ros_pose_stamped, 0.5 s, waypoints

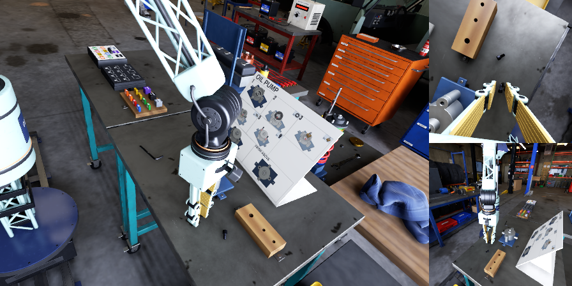R 496 -733 27, 0 -1 -100, -95 -30 0, 30. Base. Camera 197 -1081 631, 53 60 -61, 81 -56 16
pose: {position: {x: 0.4964, y: -0.7330, z: 0.0267}, orientation: {x: 0.805, y: -0.593, z: 0.003, w: 0.002}}
gripper: {position: 0.0301}
base: {forward: 0.0000, left: 0.0000, turn_left: 0.000}

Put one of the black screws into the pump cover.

pose: {position: {x: 0.4874, y: -0.7066, z: 0.0268}, orientation: {x: 0.807, y: -0.589, z: 0.025, w: 0.018}}
gripper: {position: 0.0330}
base: {forward: 0.0000, left: 0.0001, turn_left: 0.000}
